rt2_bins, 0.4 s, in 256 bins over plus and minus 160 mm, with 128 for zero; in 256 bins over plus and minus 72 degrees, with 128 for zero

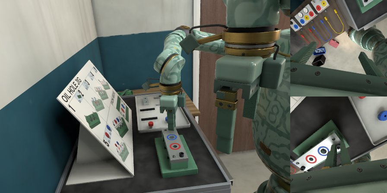R 473 -29 1034, 0 -1 -100, -38 -93 1, 11. L 417 272 1204, 1 0 -100, -71 -70 0, 110. Base. Camera 577 545 1388, -4 -92 -39, -99 8 -9

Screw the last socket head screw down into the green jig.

0 128 128 128 129 128 46 239 128 128 128 128 128 128 0 128 128 128
